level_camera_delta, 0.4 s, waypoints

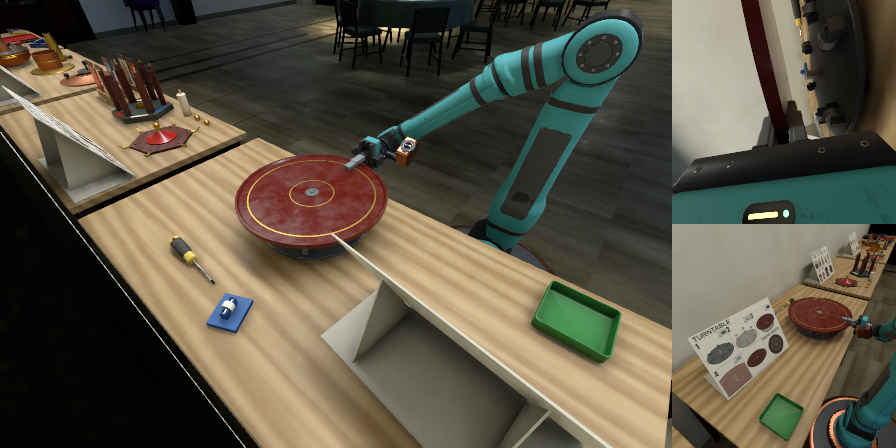R 28 501 797, -66 -1 -75, -1 100 -1, 12. Base. Camera 603, -1 67 74, 100 2 0

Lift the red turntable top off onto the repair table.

R468503548495502501489
